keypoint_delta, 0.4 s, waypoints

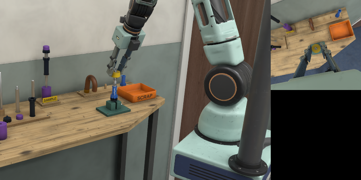R -41 454 1455, -26 91 33, 79 0 62, 35. Camera 624, 2 34 94, 100 -7 0

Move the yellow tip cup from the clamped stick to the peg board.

R500485500508499506492499494
